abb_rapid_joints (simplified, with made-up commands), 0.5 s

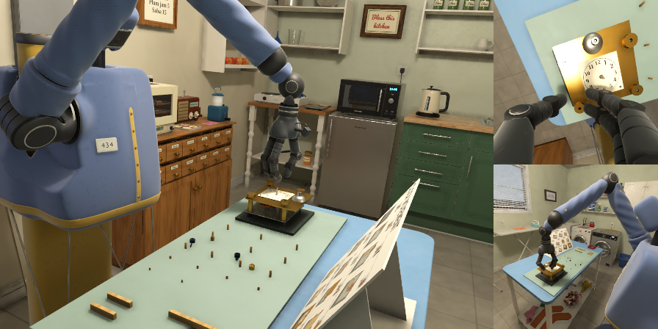R joints 146 -11 -125 103 -31 45 -46, 584 263 133, -1 -1 -100, -24 -97 1, 30, tips 0 -27 177, 15 26 178, -15 26 178. Torso joints 455. Base. Camera 1141 -782 472, -53 81 -26, 82 57 8
MoveAbsJ [146.4,-11.2,-125.0,102.6,-31.1,44.8,-45.9], v10, fine, tool0;
g_MoveTo 30.1;
Set_thumb [0.0,-27.0,177.0];
Set_index [15.2,25.6,178.0];
Set_middle [-15.2,25.6,178.0];
Set_torso [454.6];
Set_base [0.0,0.0,0.0];

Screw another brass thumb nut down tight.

MoveAbsJ [151.1,-13.3,-129.1,105.0,-20.6,45.0,-90.2], v40, fine, tool0;
g_MoveTo 30.0;
Set_thumb [0.0,-26.9,177.1];
Set_index [15.2,25.9,177.9];
Set_middle [-15.2,26.3,178.4];
Set_base [-0.1,0.0,0.0];
